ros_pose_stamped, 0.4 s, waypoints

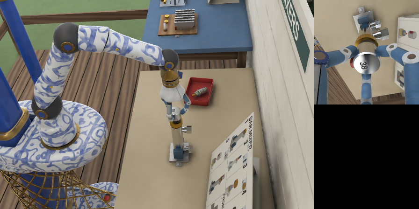R 514 118 245, 2 0 -100, 81 -58 2, 37, tips 0 -26 145, 23 13 145, -23 13 145. Base. Camera 800 -828 1227, -26 68 -68, 96 25 -11
pose: {position: {x: 0.5140, y: 0.1184, z: 0.2447}, orientation: {x: 0.889, y: 0.459, z: 0.010, w: 0.004}}
gripper: {position: 0.0365}
thumb: {thumb_x: 0.0000, thumb_y: -0.0257, thumb_z: 0.1451}
index: {index_x: 0.0226, index_y: 0.0135, index_z: 0.1449}
middle: {middle_x: -0.0234, middle_y: 0.0130, middle_z: 0.1447}
base: {forward: 0.0000, left: 0.0000, turn_left: 0.000}

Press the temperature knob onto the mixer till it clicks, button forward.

pose: {position: {x: 0.5140, y: 0.1197, z: 0.2456}, orientation: {x: 0.889, y: 0.458, z: 0.004, w: 0.005}}
gripper: {position: 0.0218}
thumb: {thumb_x: 0.0000, thumb_y: -0.0022, thumb_z: 0.1337}
index: {index_x: -0.0064, index_y: -0.0039, index_z: 0.1265}
middle: {middle_x: 0.0067, middle_y: -0.0038, middle_z: 0.1268}
base: {forward: 0.0001, left: 0.0001, turn_left: 0.000}
